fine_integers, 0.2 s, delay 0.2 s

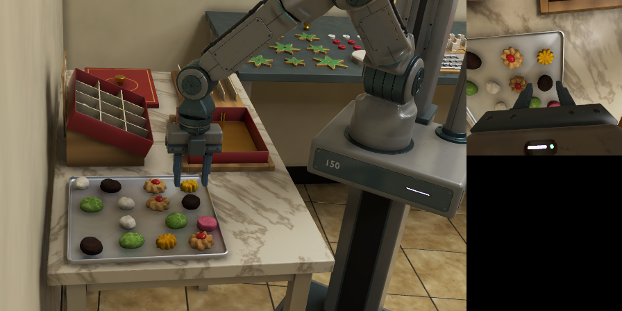R 430 -292 44, 3 3 -100, -64 77 0, 48. Base. Camera 1488 283 755, -80 -37 -47, -46 88 10
42977,-29237,4444,-10573,29159,242,4755,0,0,0

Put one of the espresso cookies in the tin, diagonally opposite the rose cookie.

43548,-28611,792,-10166,28037,897,4455,-4,0,-1
